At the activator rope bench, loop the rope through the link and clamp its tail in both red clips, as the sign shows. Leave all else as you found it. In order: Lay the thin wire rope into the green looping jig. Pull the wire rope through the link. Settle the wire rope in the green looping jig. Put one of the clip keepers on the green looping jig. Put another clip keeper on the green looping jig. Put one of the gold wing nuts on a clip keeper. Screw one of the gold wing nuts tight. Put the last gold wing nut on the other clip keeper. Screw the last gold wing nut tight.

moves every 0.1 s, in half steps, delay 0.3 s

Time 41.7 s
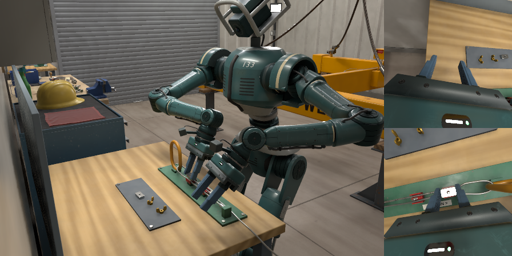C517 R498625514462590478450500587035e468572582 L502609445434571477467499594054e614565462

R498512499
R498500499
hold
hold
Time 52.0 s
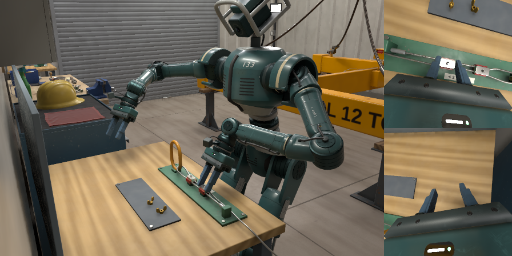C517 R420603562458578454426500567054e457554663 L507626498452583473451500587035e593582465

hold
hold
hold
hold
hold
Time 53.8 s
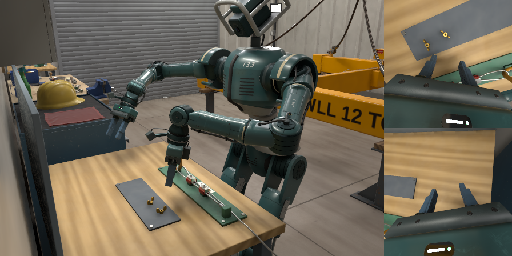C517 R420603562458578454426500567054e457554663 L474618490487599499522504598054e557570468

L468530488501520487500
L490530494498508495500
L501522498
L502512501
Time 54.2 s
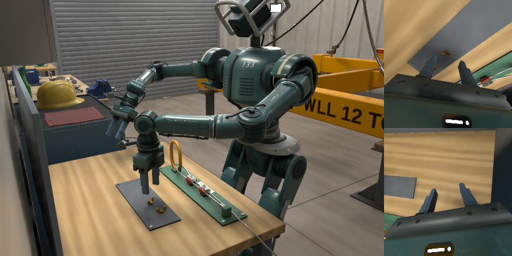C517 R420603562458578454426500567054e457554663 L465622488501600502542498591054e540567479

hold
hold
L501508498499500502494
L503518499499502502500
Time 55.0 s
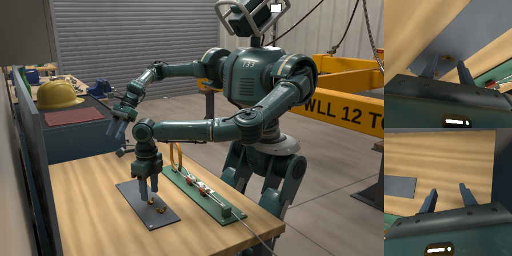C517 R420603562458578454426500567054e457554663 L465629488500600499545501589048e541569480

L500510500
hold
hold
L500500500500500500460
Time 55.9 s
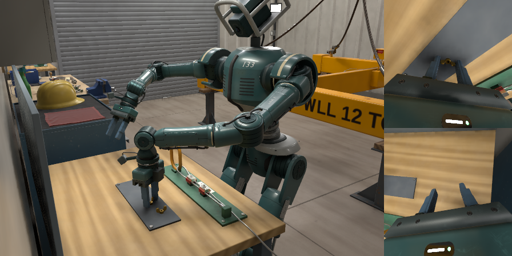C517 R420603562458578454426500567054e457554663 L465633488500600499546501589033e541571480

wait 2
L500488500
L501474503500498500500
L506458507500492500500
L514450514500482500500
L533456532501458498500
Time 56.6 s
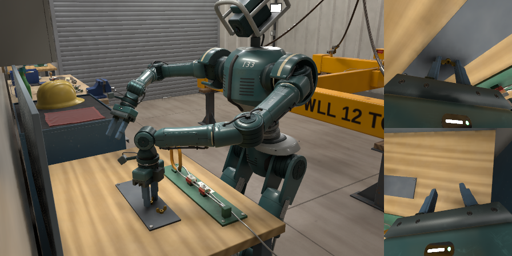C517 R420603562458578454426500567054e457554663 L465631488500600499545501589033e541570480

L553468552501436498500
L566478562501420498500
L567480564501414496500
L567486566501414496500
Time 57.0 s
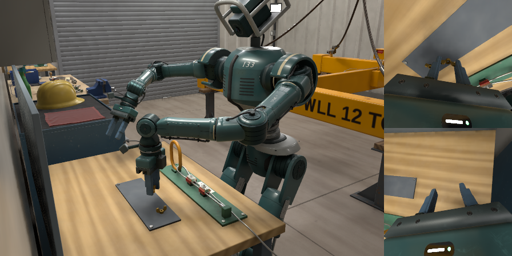C517 R420603562458578454426500567054e457554663 L470622493500600499525501597033e546569475

L567492566501414498500
L565498564501418498500e524518492
L561502558501424498500e519512495
L549508547501438498500e513514499
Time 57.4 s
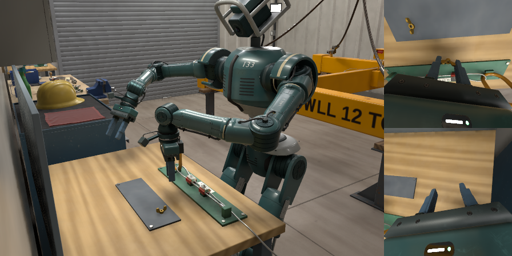C517 R420603562458578454426500567054e457554663 L486618508499600500457500590033e553574472

L536514535501454498500
L520520521501476498500
L510522508
L504516501
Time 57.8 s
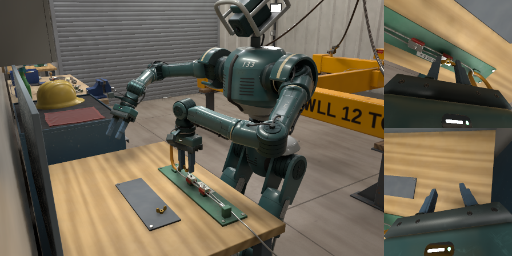C517 R420603562458578454426500567054e457554663 L497619518499600501422499562033e557577472

L500504500
hold
hold
L498500499
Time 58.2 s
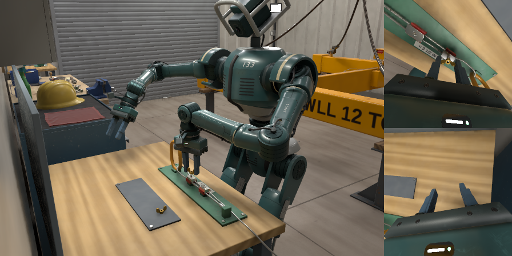C517 R420603562458578454426500567054e457554663 L498622519500600501419499559033e558579472

L497502497
L497506497
L499508497
L501510498
L500510500
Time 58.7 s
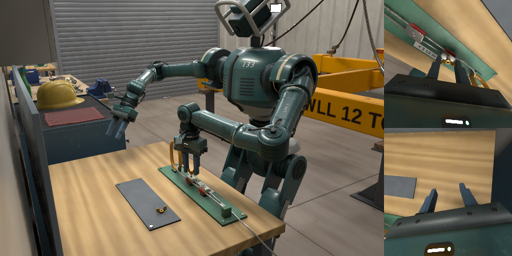C517 R420603562458578454426500567054e457554663 L497623519500600501419499559033e557579472

L500514500
L500500500
hold
hold
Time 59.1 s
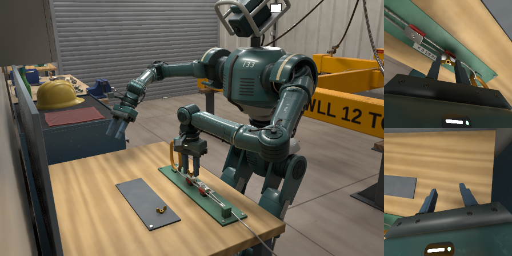C517 R420603562458578454426500567054e457554663 L497624519500600501419499559033e558579472

hold
hold
hold
L500500500502546501500
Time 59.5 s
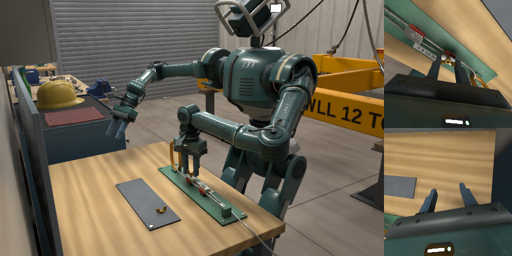C517 R420603562458578454426500567054e457554663 L497624519500600501419499559033e558579472

L500500500502584501500
L500500500502566501500
L500500500502524501500
hold
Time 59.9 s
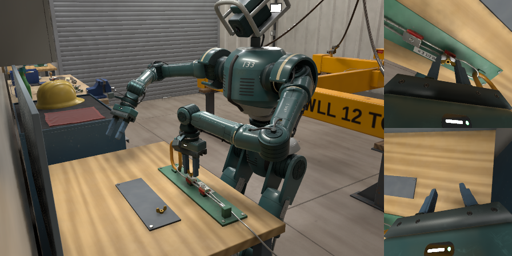C517 R420603562458578454426500567054e457554663 L497624519500600501441499581033e557577471

hold
L497494501501502503511
L503490503
L526492510499502502500
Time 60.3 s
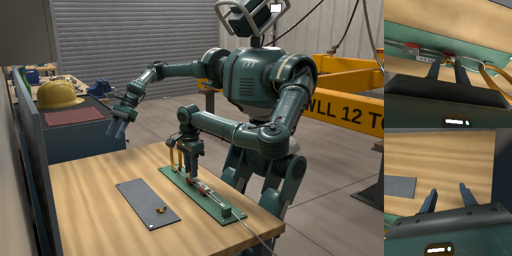C517 R420603562458578454426500567054e457554663 L497624519500600501450500586033e557577471

L550498509
L546500470
L521500429
L472500429502498501500
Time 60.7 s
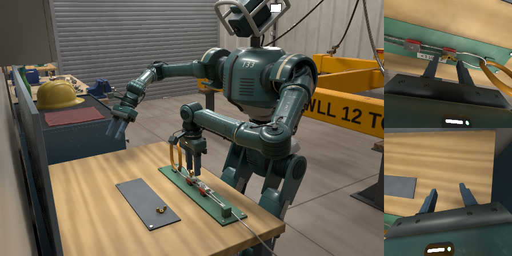C517 R420603562458578454426500567054e457554663 L504622520499600500451499587044e560577470

L433500462
L436500512
L471500553
L522500560
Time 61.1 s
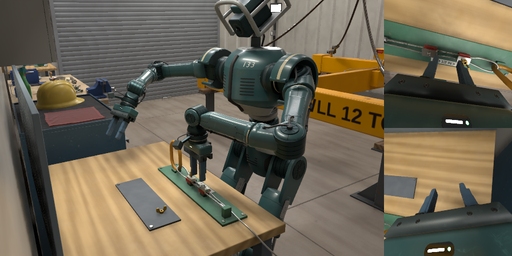C517 R420603562458578454426500567054e457554663 L497622508499600501451499587044e564575467

L561500543
L566502500
L546502460
L495502440
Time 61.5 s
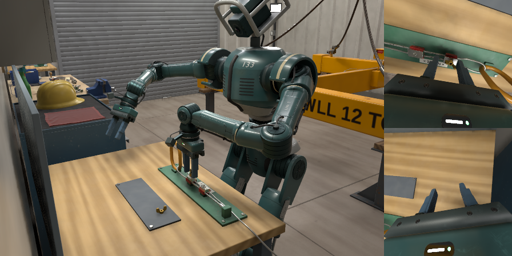C517 R420603562458578454426500567054e457554663 L503622518498600501451498587044e561577469

L452500445
L431498484
L441500526
L485502556
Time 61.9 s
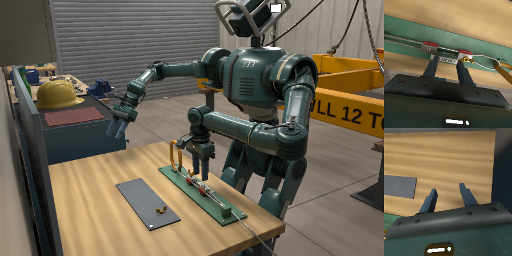C517 R420603562458578454426500567054e457554663 L500623507499600501450499587044e566575466

L530500561
L563500531
L569502492
L531502452
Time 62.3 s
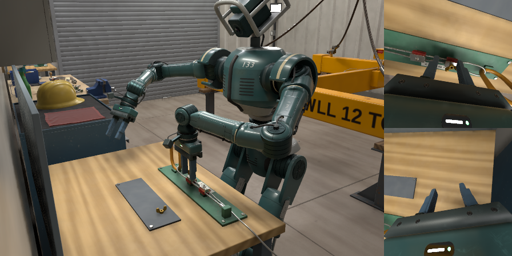C517 R420603562458578454426500567054e457554663 L500623518498600501451498587044e559576470

L488500437
L446500456
L429500490
L453500533
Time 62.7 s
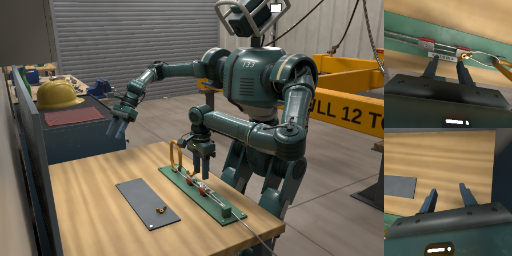C517 R420603562458578454426500567054e457554663 L504623510498600501451498587044e568576466

L493500562
L540500556
L569500527
L561502481
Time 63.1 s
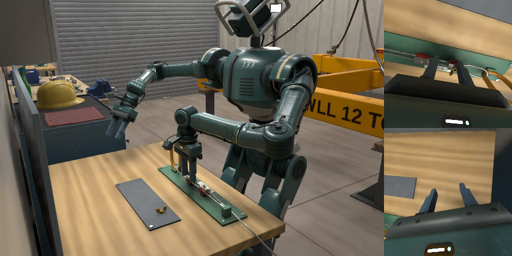C517 R420603562458578454426500567054e457554663 L496623514499600501450499587044e559576470

L527502446
L476500439
L439500457
L431500501
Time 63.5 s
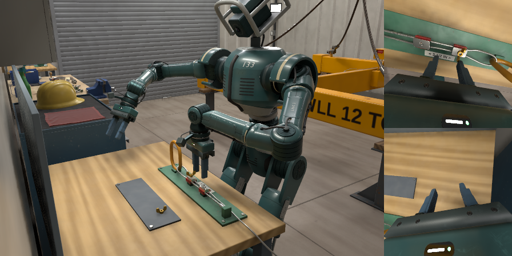C517 R420603563458578454426500567054e457554663 L506623513498600501451498587044e567576466

L456500543
L504500562
L548500555
L567502515
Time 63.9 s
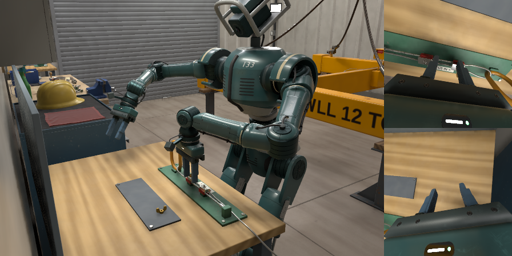C517 R420603562458578454426500567054e457554663 L495623511499600501451499587044e559576469

L558502473
L515500444
L470500439
L438500467
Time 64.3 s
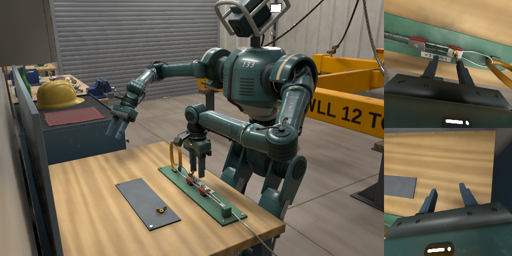C517 R420603563458578454426500567054e457554663 L505623515498600501451498587044e566577467

L433500506
L473500541
L513500554
L530500539
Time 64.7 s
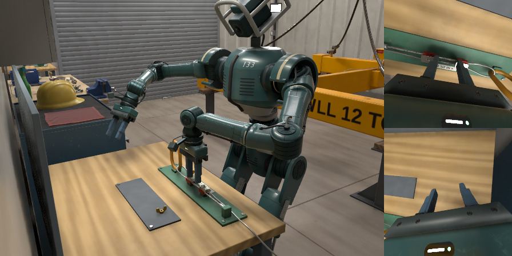C517 R420603562458578454426500567054e457554663 L495623510499600501451499587044e562576468

L523500519500502500500
L513502505
hold
hold
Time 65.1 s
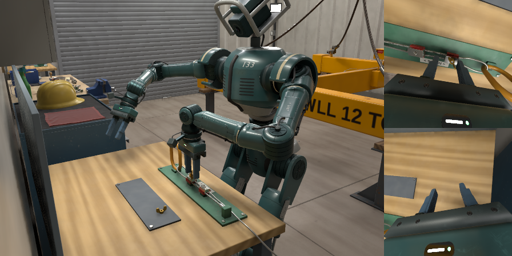C517 R420603562458578454426500567054e457554663 L499623516498600500451499587044e560577470

hold
L491504507500500500486
L482508514500500500460
L484508513500500500460
L492506503500500500466
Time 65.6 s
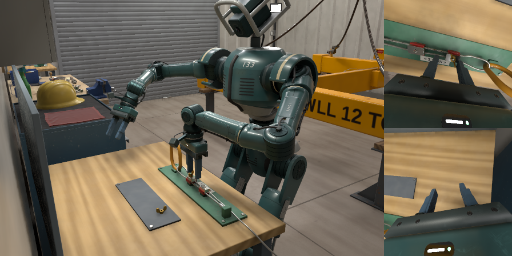C517 R420603562458578454426500567054e457554663 L499624517498600500451499587043e560577470

L498504499
L500502500500506500500
L499502502500538500500
L500502500500574500500e497478492
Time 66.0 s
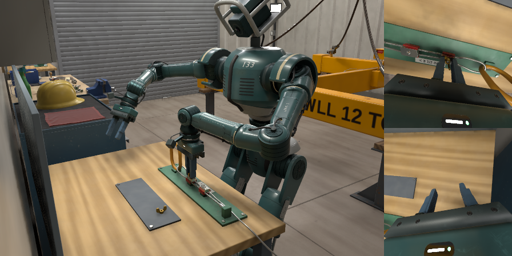C517 R420603562458578454426500567054e457554663 L497625518498600500451499587012e558578471

L500502500500592500500
L500502500500596500500
L500502500500596500500
L499502502500596500500
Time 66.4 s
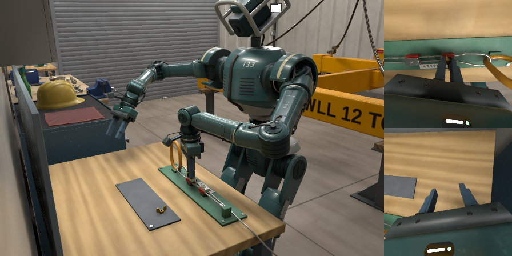C517 R420603562458578454426500567054e457554663 L497625518499600500501500600012e557574470

L500500500500596500500
L500500500500596500500
L500500500500596500500
L500500500500596500500
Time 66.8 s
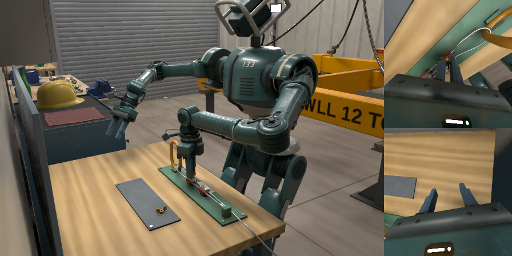C517 R420603562458578454426500567054e457554663 L497625518499600500559501581012e556571469

L499500502500596500500
L500500500500598500500
L500500500500596500500
L500500500500598500500
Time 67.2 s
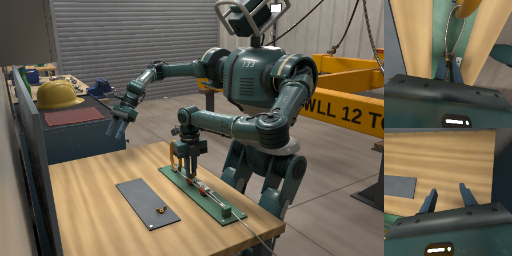C517 R420603562458578454426500567054e457554663 L497625518499600499599501517012e555568469

L499500502500600500500
L499500502500596500500
L497500501499578502500
L498500499499554502500
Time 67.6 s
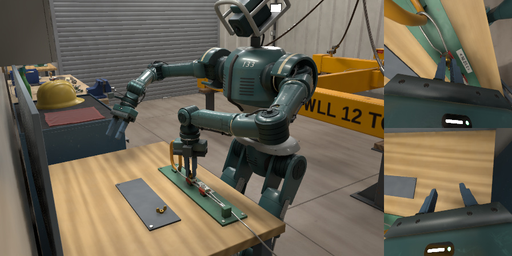C517 R420603562458578454426500567054e457554663 L497625518499600499587500452012e555565468

L498500499500542500500e496486499
L498500499498540499500
L497500501499540502500
L497500501499540502500
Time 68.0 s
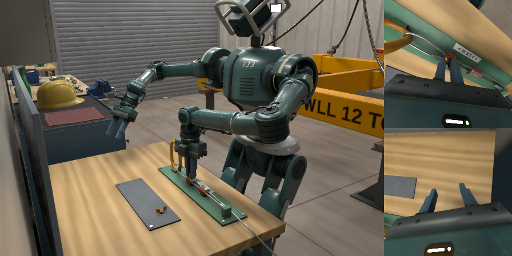C517 R420603562458578454426500567054e457554663 L497625518499600499566500425013e554563468

L500500500500496500500
hold
hold
hold
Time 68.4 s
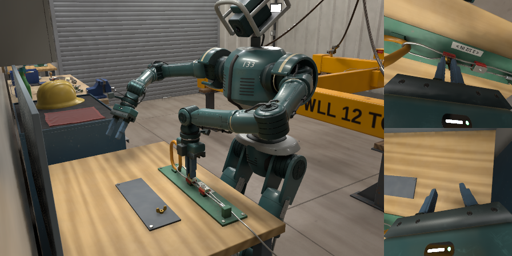C517 R420603562458578454426500567054e457554663 L497625518498600499561500421012e554562468

hold
L500500500500500500524
hold
hold
hold
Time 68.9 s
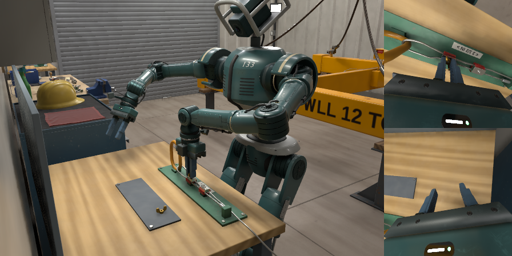C517 R420603562458578454426500567054e457554663 L497625518498600499561500421016e554562468

hold
hold
L500498500
L500488500
